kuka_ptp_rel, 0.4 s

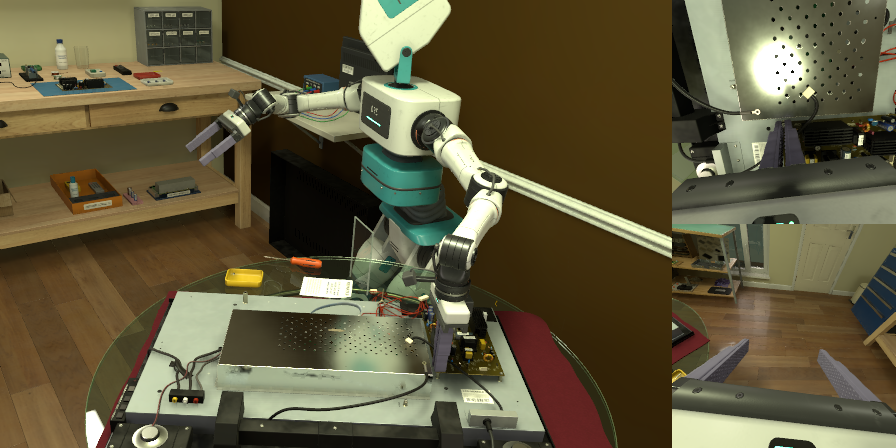R joints 70 41 -64 108 -145 72 55, 648 -158 267, 81 11 -57, 13 -99 0, 128. L joints 40 81 -36 41 -98 88 -59, 305 766 100, 0 0 -100, -27 -96 0, 5. Torso joints 306. Base. Camera 923 1664 888, -34 -84 -42, -94 35 6

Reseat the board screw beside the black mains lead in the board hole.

L: PTP_REL {A1 -0.34, A2 -0.15, A3 -0.07, A4 -0.14, A5 0.21, A6 -0.40, A7 -0.04}
L: GRIP(0.0)
